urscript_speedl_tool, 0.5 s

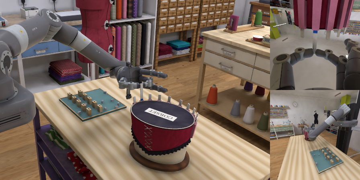R 45 495 1102, 38 -13 -92, 92 -1 39, 4, tips 0 -16 158, 30 95 176, 0 11 160, -30 94 177. Base. Camera 1520, 2 42 91, 100 -4 0

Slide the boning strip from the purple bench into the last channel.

speedl(in_tool([0.081, 0.001, 0.000, 0.00, 0.00, 0.00]), a=5)
rq_move(255)
set_thumb([0.000, 0.000, 0.000])
set_index([0.000, 0.000, 0.000])
set_middle([0.000, 0.000, 0.000])
set_ring([0.000, 0.000, 0.000])
set_base([0.000, 0.000, 0.000])
